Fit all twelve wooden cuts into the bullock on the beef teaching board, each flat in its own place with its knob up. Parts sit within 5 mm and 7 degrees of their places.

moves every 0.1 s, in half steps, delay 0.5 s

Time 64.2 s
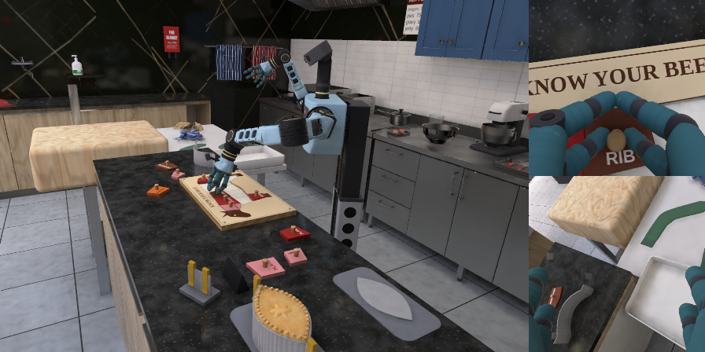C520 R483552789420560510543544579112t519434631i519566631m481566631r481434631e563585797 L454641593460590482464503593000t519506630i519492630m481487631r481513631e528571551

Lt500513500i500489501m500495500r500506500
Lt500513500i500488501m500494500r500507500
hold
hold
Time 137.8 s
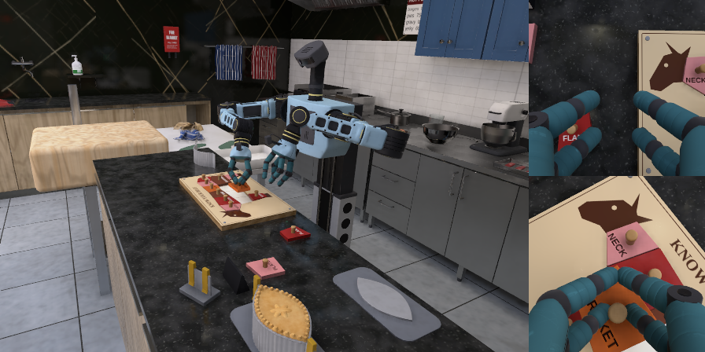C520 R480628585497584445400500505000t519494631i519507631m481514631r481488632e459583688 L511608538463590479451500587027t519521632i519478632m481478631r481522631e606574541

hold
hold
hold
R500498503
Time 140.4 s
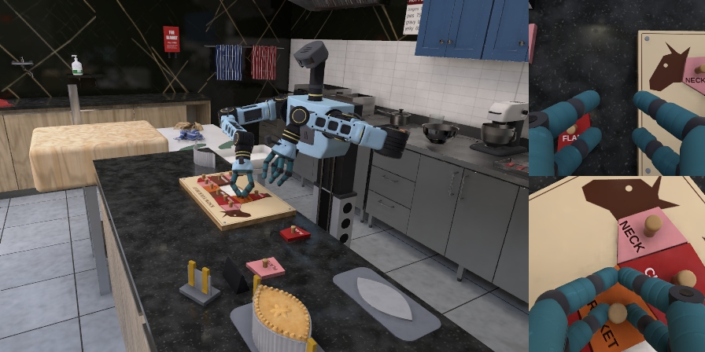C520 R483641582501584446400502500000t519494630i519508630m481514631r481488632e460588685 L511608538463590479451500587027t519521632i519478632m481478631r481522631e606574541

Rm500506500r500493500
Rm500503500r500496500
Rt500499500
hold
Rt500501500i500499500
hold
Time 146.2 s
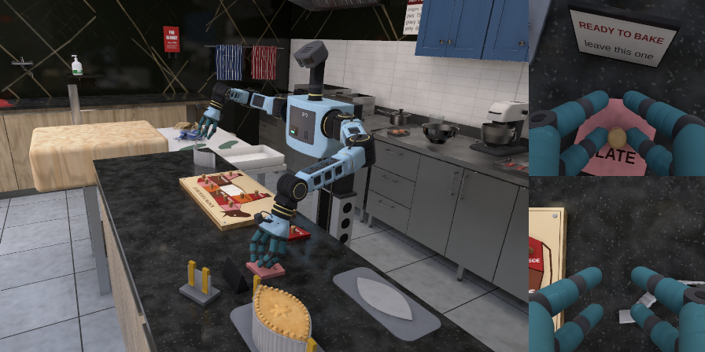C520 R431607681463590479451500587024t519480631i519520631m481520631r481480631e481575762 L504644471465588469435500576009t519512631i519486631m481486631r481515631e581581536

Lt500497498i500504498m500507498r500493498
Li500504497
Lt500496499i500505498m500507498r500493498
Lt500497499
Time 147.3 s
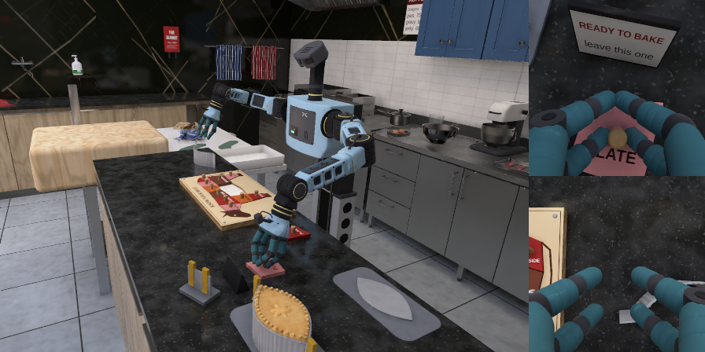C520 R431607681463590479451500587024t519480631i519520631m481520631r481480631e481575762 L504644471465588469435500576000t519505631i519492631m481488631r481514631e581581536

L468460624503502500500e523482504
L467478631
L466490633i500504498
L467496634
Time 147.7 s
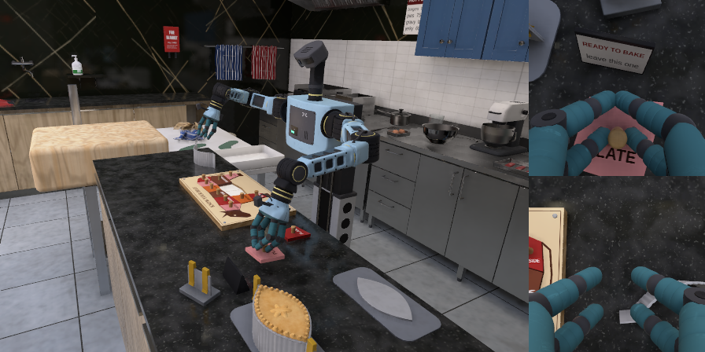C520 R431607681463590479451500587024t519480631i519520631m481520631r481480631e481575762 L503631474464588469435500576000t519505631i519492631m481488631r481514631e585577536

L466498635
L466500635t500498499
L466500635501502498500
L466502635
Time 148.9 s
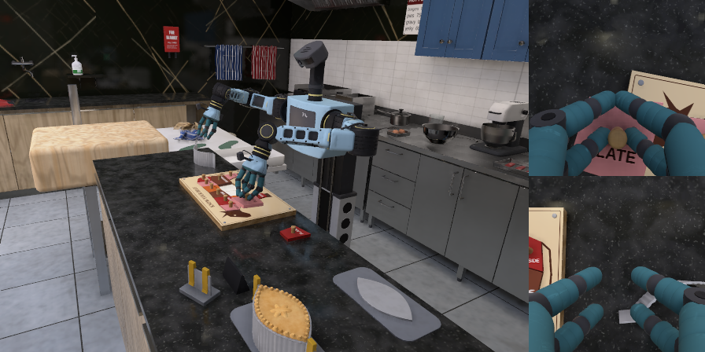C520 R431607681463590479451500587024t519480631i519520631m481520631r481480631e481575761 L487621538464588470436500577000t519505631i519492631m481488631r481514631e581572537

L467502631
L469508630502502501500t500498499e398488552
L469518630i500503498
L473534612
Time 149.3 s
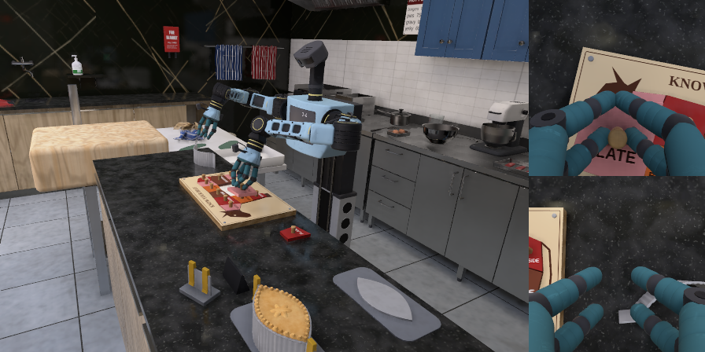C520 R431608682463590479451500587024t519480631i519520631m481520631r481480631e481575761 L481621560464588470436500577000t519505631i519492631m481488631r481514631e567569539

L480552589
L488560556
R504498498 L497558527
L502542507
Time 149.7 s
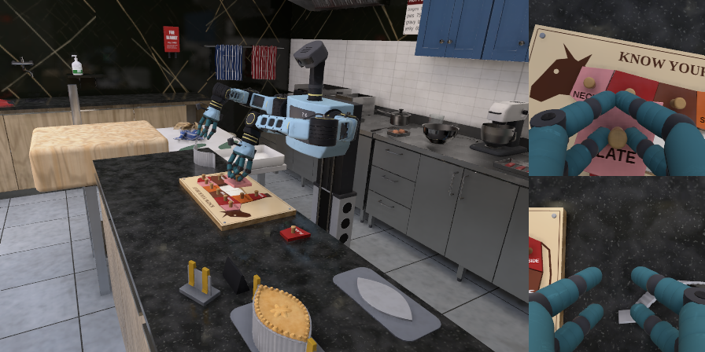C520 R431608682463590479451500587024t519480631i519520631m481520631r481480631e481575761 L476622580465589470436501577000t519505631i519492631m481488631r481514631e549568546

hold
L504508498
hold
hold
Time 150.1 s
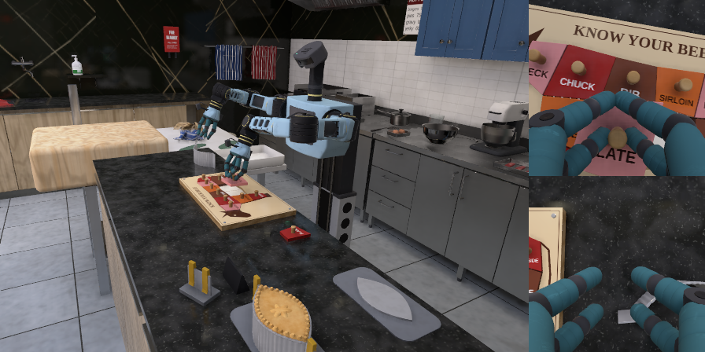C520 R430608682463590479451500587024t519480631i519520631m481520631r481480631e481576761 L471630600465589470436501577000t519505631i519492630m481488631r481514631e536570555

hold
hold
hold
L503498497
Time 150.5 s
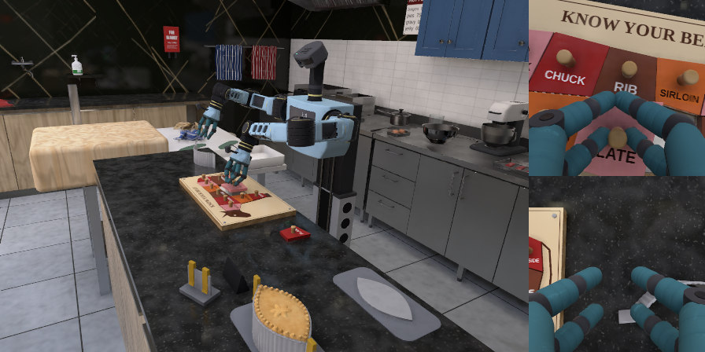C520 R431608682463590479451500587024t519480631i519520631m481520631r481480631e481576761 L471635601464589471437500577000t519505631i519492630m481488631r481514631e535572556

hold
L503498497
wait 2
L504508498503502497500
L505516497504502495500
L505522497
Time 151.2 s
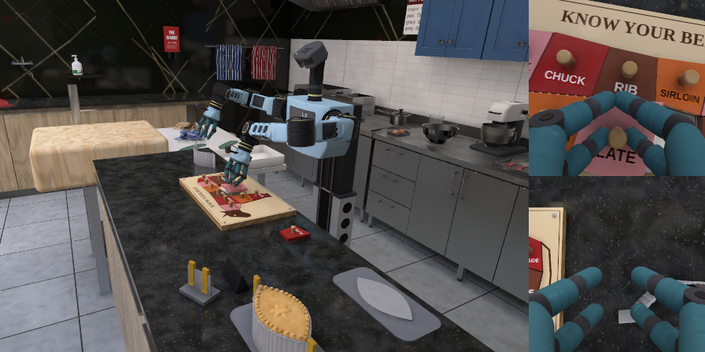C520 R431608682463590479451500587024t519480631i519520631m481520631r481480631e481576761 L471635600464589471437500577000t519505631i519492630m481488631r481514631e535572555

L504520498
L504516501
L504514501
L506510500
L505508497
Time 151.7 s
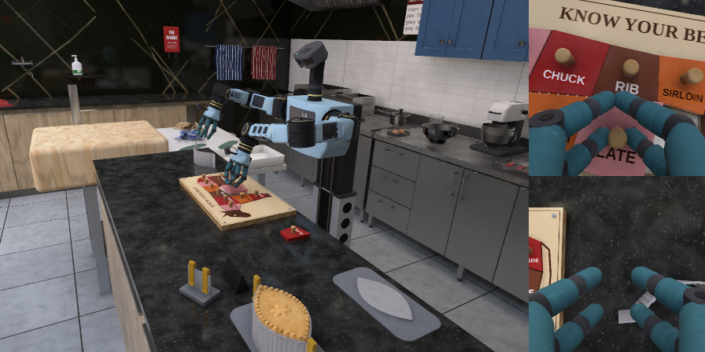C520 R431608682463590479451500587024t519480631i519520631m481520631r481480631e481576762 L471637600466590472437500578000t519505631i519492630m481488631r481514631e535573555

L505506497
L505506497
hold
hold
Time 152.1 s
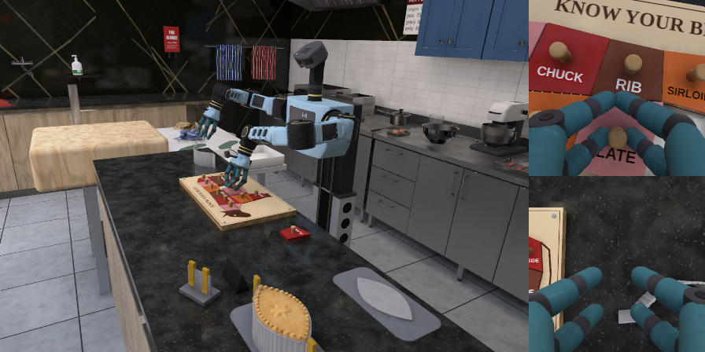C520 R431608682463590479451500587024t519480631i519520631m481520631r481480631e481576762 L471640600466590473437500578000t519505631i519492630m481488631r481514631e535575555

hold
Lt500499499
Lt500503500i500500499m500503499r500496499
Lt500511500i500492500m500497499r500502499
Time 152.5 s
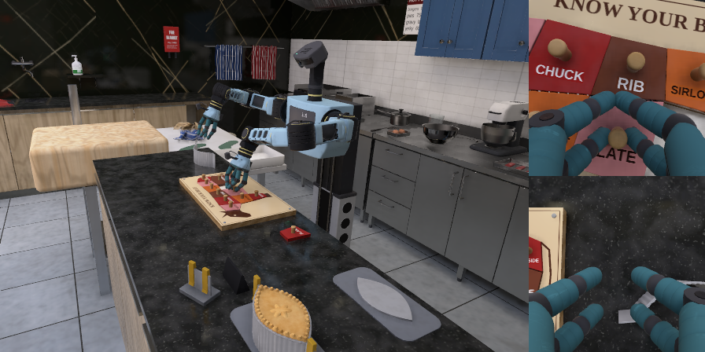C520 R431608682463590479451500587024t519480631i519520631m481520631r481480631e481576762 L472641600466590473437500578000t519505631i519492630m481488631r481514631e536575555

Lt500515500i500487501m500493500r500505499
Lm500492500r500506499
hold
Li500497500m500497500r500502500
hold
Li500501500
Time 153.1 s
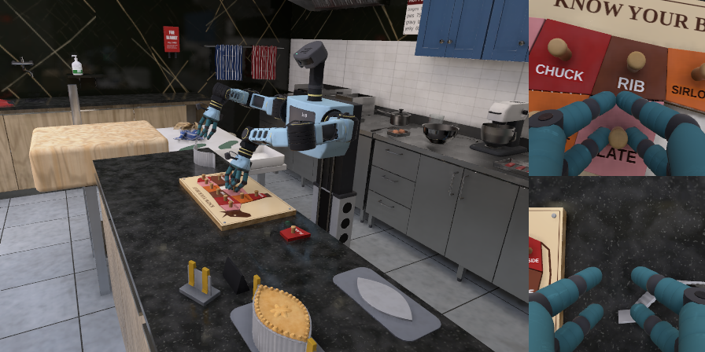C520 R431608682463590479451500587024t519480631i519520631m481520631r481480631e481576762 L472641600466590473437500578002t519509631i519490630m481487631r481515632e536575555

Lt500499500i500501500
hold
hold
L503474500t500502500i500498500m500498500r500502500
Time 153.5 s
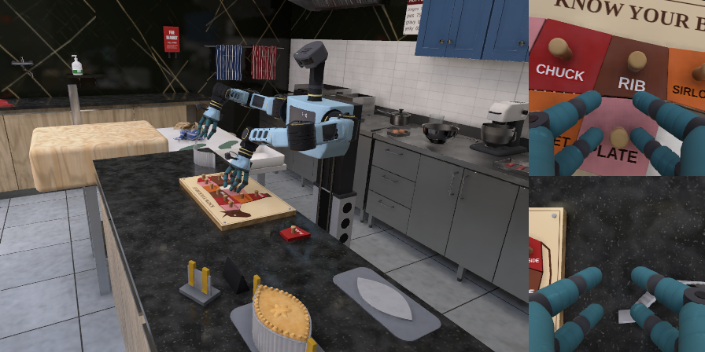C520 R431608682463590479451500587024t519480631i519520631m481520631r481480631e481576761 L472641600466590473437500578025t519521631i519479631m481480631r481520631e536575555

L505450497
L518428476500502500500
L537424452501502498500
L556438424501504498500
L570458405503504497500
L577480394
L582490391501502496500
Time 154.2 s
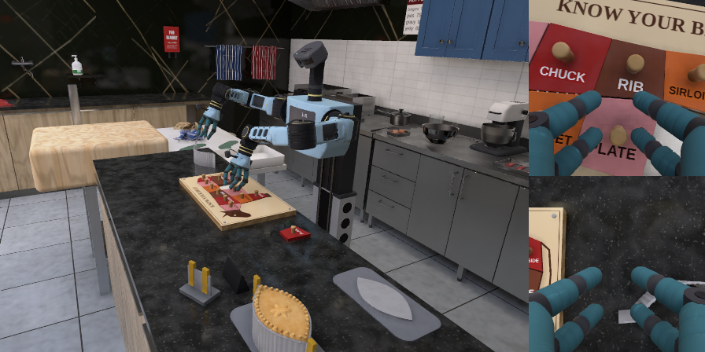C520 R431608682463590479451500587024t519480631i519520631m481520631r481480631e481576761 L472638600466590473437500578026t519521631i519479631m481479631r481521631e536574554

L582496391500504497500e638506459
L582498391500504497500e640508471
L581500393500504497500
L581502393501504496500
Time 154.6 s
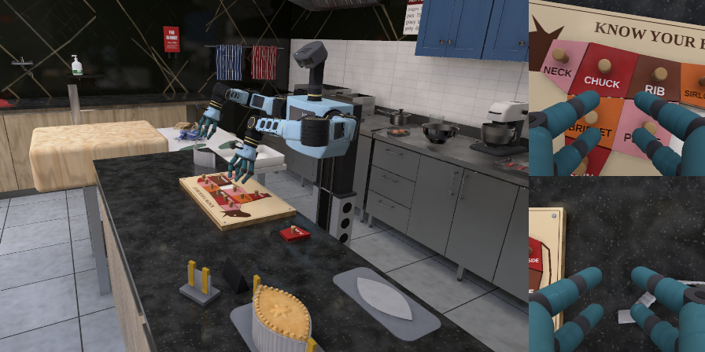C520 R431608682463590479451500587024t519480631i519520631m481520631r481480631e481576762 L479627589465590474439499579028t519522631i519478631m481478631r481522631e548569546

L581502393
L581500390501502496500
L581500393501502496500
L581502393500504497500
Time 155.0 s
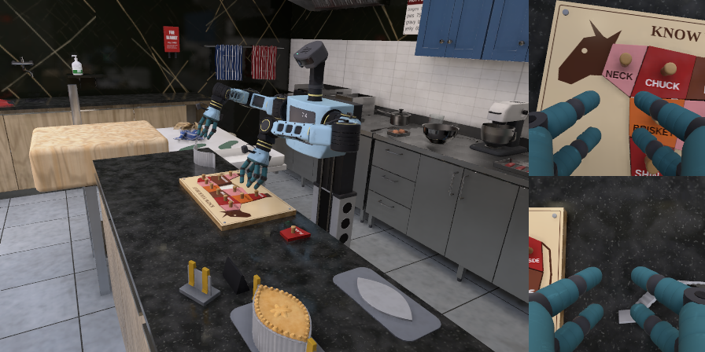C520 R431608682463590479451500587024t519480631i519520631m481520631r481480631e482575762 L492626571466591476441500581028t519522631i519478631m481478631r481522631e572571538

L580506394500504497500
L578512396
L569522406501502498500
L559530421500502497500
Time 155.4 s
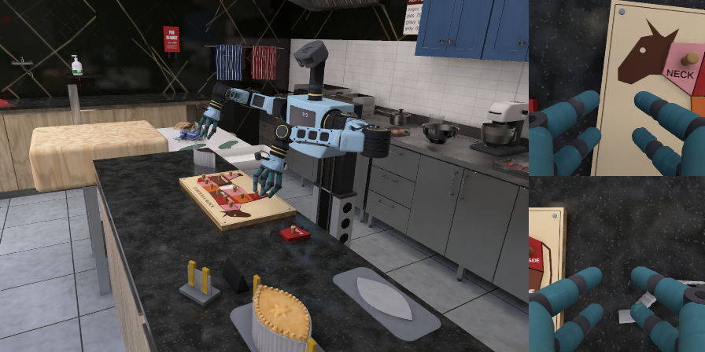C520 R431608682463590479451500587024t519480631i519520631m481520631r481480631e482575762 L505626552467592477443500582028t519522631i519478631m481478631r481522631e595574538

L542536446500502497500
L526536467
L513526488e503508505
L505512497
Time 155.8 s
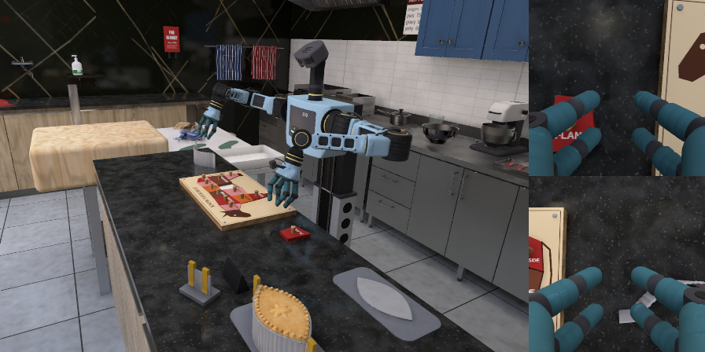C520 R431607682463590479451500587024t519480631i519520631m481520631r481480631e481575762 L518627534468592479445500583028t519522631i519478631m481478631r481522631e613578543

L502502501500500500500
hold
L502498501
hold
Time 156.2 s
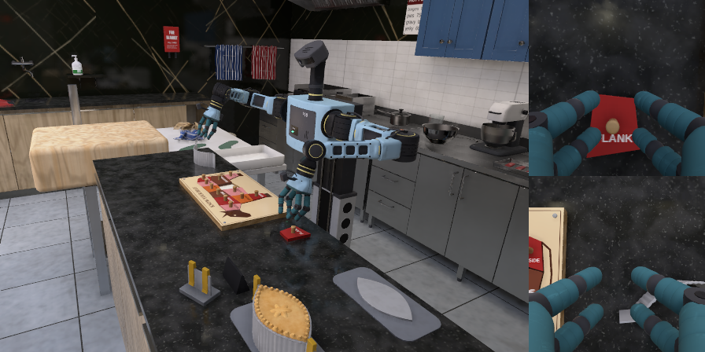C520 R431607681463590479451500587024t519480631i519520631m481520631r481480631e481575761 L526633522468593480446500584028t519522631i519478631m481478631r481522631e619579547

L502510501
L502532504
L502548504t500499500i500503499m500503499r500497499
L503550503t500495499i500508498m500508498r500492498
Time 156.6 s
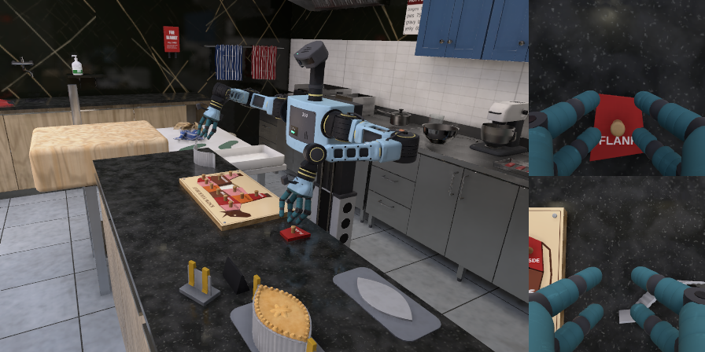C520 R431607682463590479451500587024t519480631i519520631m481520631r481480631e481575761 L526635522469593480446500584028t519522631i519478631m481478631r481522631e619580547

L502538501t500496500i500504500m500505500r500496500
L503524503t500496501i500503501r500497501
L502512501t500497501i500502501m500502501r500498501
Lt500496501i500504501m500504501r500497501
L502500501t500495500i500505500m500504500r500496500
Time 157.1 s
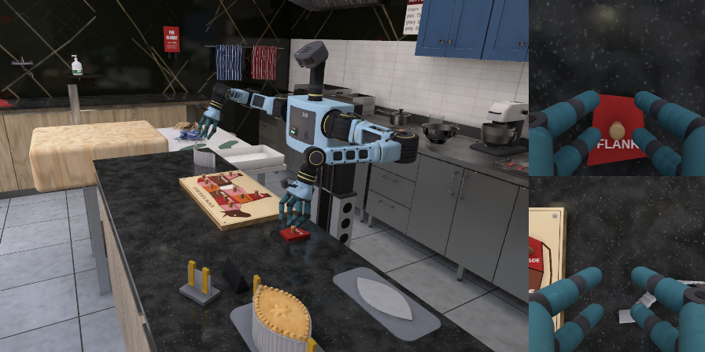C520 R431607682463590479451500587024t519480631i519520631m481520631r481480631e481575761 L526639522469593480446500584027t519522631i519478631m481478631r481522631e619580547

Lt500494500i500505500m500505500r500495500
Lt500494500i500505500m500505500r500495500
Lt500494500i500505500m500501500r500500499
Lt500494500i500505500r500501500
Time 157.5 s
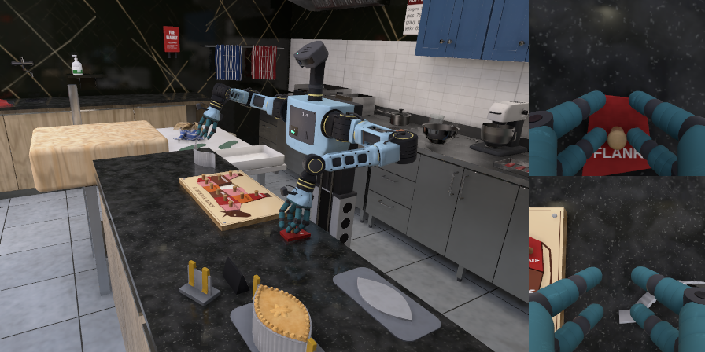C520 R431607681463590479451500587024t519480631i519520631m481520631r481480631e481575761 L527644522469593480446500584018t519517631i519483631m481483631r481517631e618580546

Li500505500m500500499
Lt500498499i500502499m500505498r500496499
Lt500496497i500507497m500510497r500491497
Lt500497498i500504498m500507498r500493498
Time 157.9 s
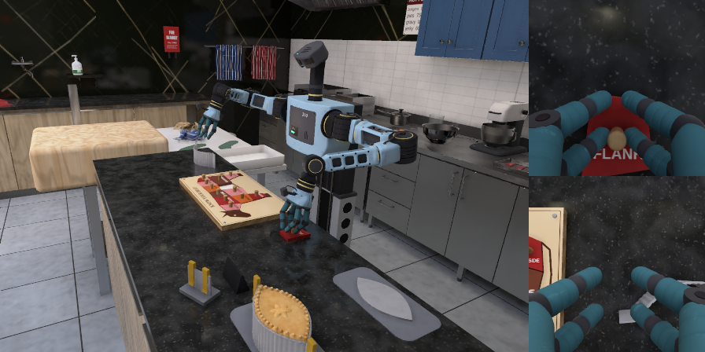C520 R431607682463590479451500587024t519480631i519520631m481520631r481480631e481575761 L526644522469593480446500584007t519511631i519488631m481486631r481514631e618580546

Li500504498
Lt500498499m500506498
hold
hold
L500498503
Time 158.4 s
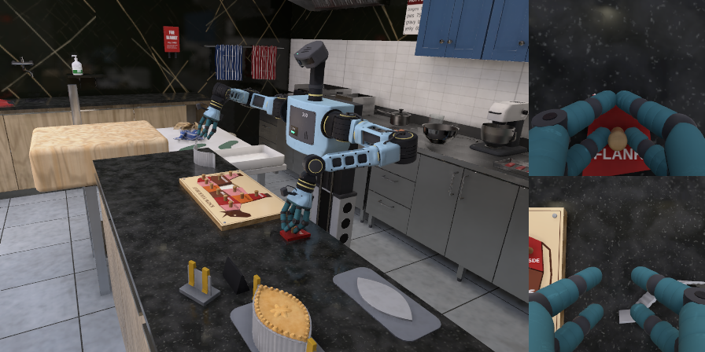C520 R431607681463590479451500587024t519480631i519520631m481520631r481480631e481575761 L527644522469593480446500584000t519505631i519493631m481488631r481514631e618580546

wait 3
L503474503
L500446506
L490414518
L477398535
L457406561500502500500
L442426585t500498499i500503498
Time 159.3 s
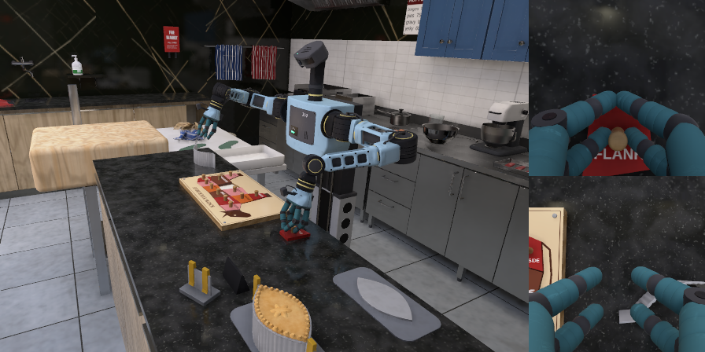C520 R431607681463590479451500587024t519480631i519520631m481520631r481480631e481575761 L526644522469593480446500584000t519506631i519493631m481488631r481514631e618580546

L430452601
L425472610500502500500
L422486613e400474465
L424494614502504501500i500503499e390470470
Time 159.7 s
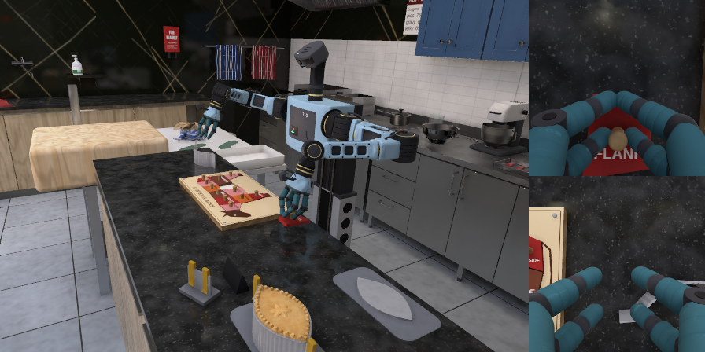C520 R431607681463590479451500587024t519480631i519520631m481520631r481480631e481575761 L525633525469593480446500584000t519506631i519493631m481488631r481514631e618579546

L422496613e382466476
L424500614e370468487
L424500614
L424500614500502500500
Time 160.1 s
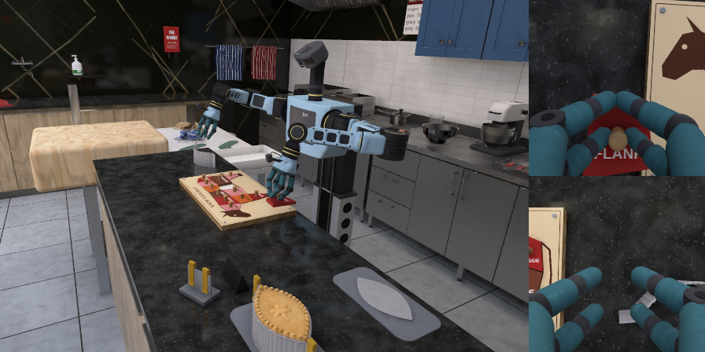C520 R431608681463590479451500587024t519480631i519520631m481520631r481480631e481575761 L512622542469593480447501585000t519506631i519493630m481488631r481514631e607577541

L422498613503504500500
L424498614
L424498614502504501500
L424500614i500504499e369486558
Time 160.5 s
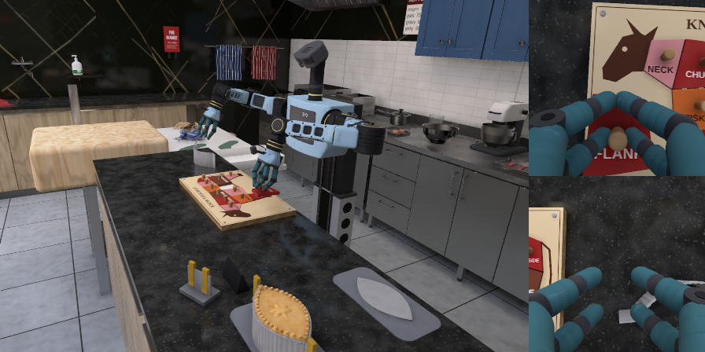C520 R431608682463590479451500587024t519480631i519520631m481520631r481480631e481575761 L499622562468593480448500585000t519506630i519492630m481488631r481514631e587571537

L422500613e375488569
L422504613502502501500e386492575
L423512611502504501500
L427524607
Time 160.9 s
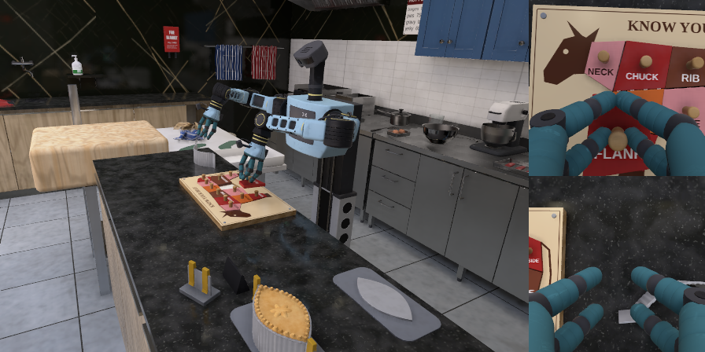C520 R431608682463590479451500587024t519480631i519520631m481520631r481480631e481575761 L488622578469593481449501586000t519506630i519492630m481488631r481514631e563568540

L442542587
L457556564i500503498
L477560533
L492552512
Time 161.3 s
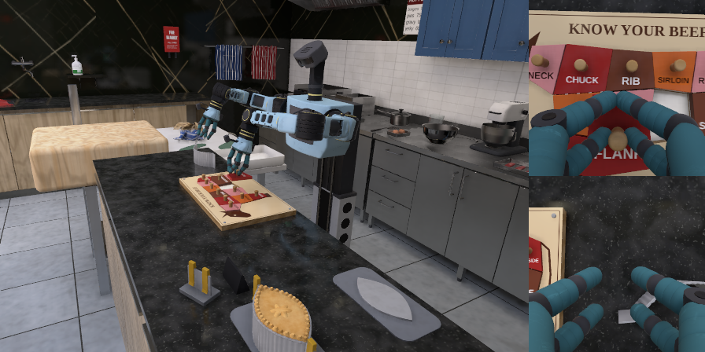C520 R431608682463590479451500587024t519480631i519520631m481520631r481480631e481575762 L473623600469593481450501586000t519506631i519493631m481488631r481514631e542565551

L500534500
Li500503499
L503504500502502501500
hold
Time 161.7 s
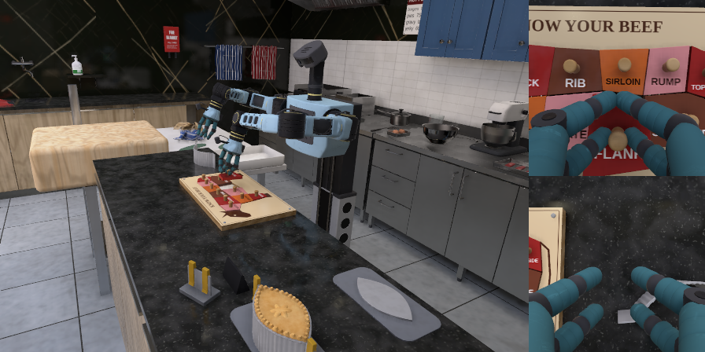C520 R430608682463590479451500587024t519480631i519520631m481520631r481480631e481575762 L463629614469593481451501587000t519506631i519493631m481488631r481514631e528568564

Li500504499
hold
L503498497
L503500497
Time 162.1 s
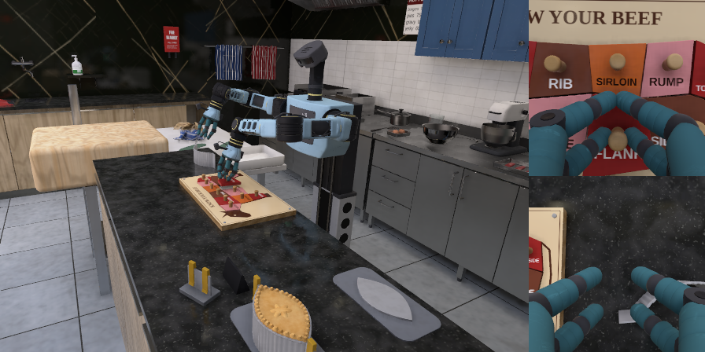C520 R431608682463590479451500587024t519480631i519520631m481520631r481480631e481575762 L462636616468593482451501587000t519506630i519492630m481488631r481514631e526572566

L504506493501500498500
L505512491503498497500
L505512491
L504506495503500497500
L503502497501500498500i500503498
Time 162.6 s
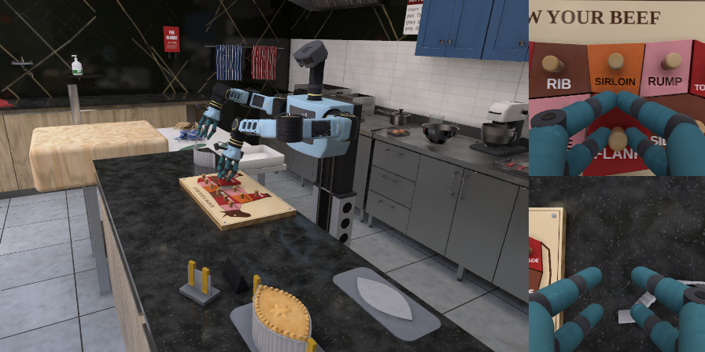C520 R431608682463590479451500587024t519480631i519520631m481520631r481480631e481575762 L462636616468593482452500588000t519506631i519493631m481488631r481514631e526572566

hold
hold
Li500503499
L504498498
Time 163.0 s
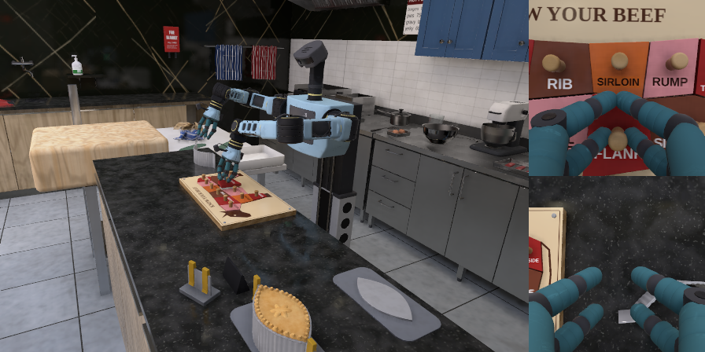C520 R431608682463590479451500587024t519480631i519520631m481520631r481480631e481575762 L462637615469594483451500587000t519506631i519493631m481488631r481514631e526573565

L505498497
Li500504499
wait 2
L502500501
L500502503
